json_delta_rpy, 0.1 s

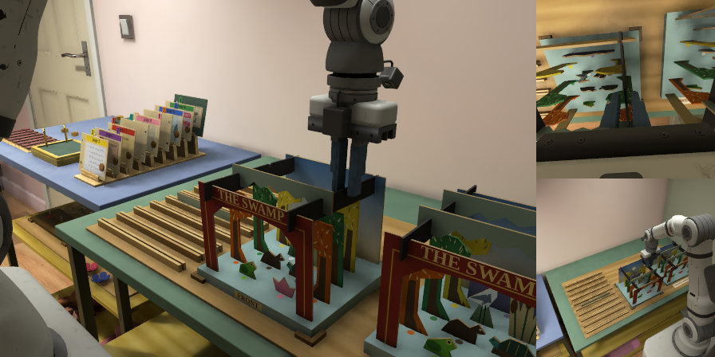R 527 -72 180, -4 0 -100, 4 -100 0, 15. Base. Camera 21 -421 411, 67 66 -34, 70 -71 -1

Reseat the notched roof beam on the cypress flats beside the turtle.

{"arm": {"grip": 0.00}}
